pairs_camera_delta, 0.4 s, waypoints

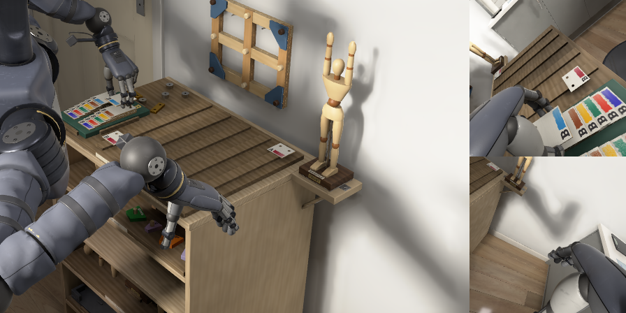R -71 136 1395, -3 85 53, 84 -26 48, 96, tips 15 -12 123, 21 106 124, 4 106 125, -13 107 122, -28 104 102. L -325 -163 2195, -4 85 53, -68 -41 61, 51, tips 15 -12 124, 24 -78 125, 6 -78 125, -10 -42 56, -22 -42 51. Base. Camera 1109, 4 -85 -53

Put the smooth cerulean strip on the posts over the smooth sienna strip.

R: position x=+0 y=+0 z=+0 | L: position x=+0 y=+3 z=+2 grip=-15 thumb thumb_x=+1 thumb_y=-13 thumb_z=-2 index index_x=+0 index_y=+7 index_z=-1 middle middle_x=-1 middle_y=+7 middle_z=-2 ring ring_x=+0 ring_y=+0 ring_z=+0 little little_x=+1 little_y=+0 little_z=+0 | base forward=+0 left=+0 turn_left=+0.0
